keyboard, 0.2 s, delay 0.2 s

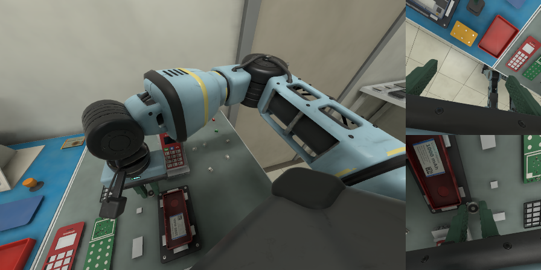R -134 341 156, 0 100 0, -96 0 -29, 19. L -454 193 -69, 0 100 0, 82 0 57, 110. Base. Head -35 43. Camera 406, 0 68 73, 100 0 0

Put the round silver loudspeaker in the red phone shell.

R> d16 f8 s2 x3
